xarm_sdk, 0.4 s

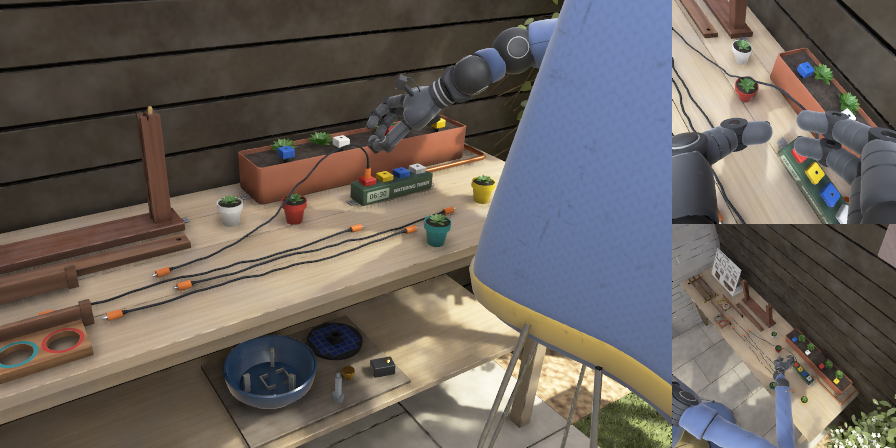R 743 -416 205, 74 25 -62, 52 -80 29, 23, tips 0 -24 158, 15 22 160, -15 22 160. Base. Camera -83 630 687, 59 -66 -47, -74 -67 2
arm.set_servo_cartesian([742.6, -416.0, 204.6, 154.6, -46.8, 51.9])
arm.set_gripper_position(129)
arm.move_thumb(0.0, -23.6, 158.5)
arm.move_index(15.2, 22.0, 159.9)
arm.move_middle(-15.2, 22.0, 160.2)
base.move(0.0, 0.0, 0.0)

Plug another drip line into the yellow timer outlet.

arm.set_servo_cartesian([732.9, -392.3, 160.4, 163.5, -25.2, 57.5])
arm.set_gripper_position(130)
arm.move_thumb(0.0, -23.5, 158.5)
arm.move_index(15.2, 22.2, 159.7)
arm.move_middle(-15.2, 21.9, 160.3)
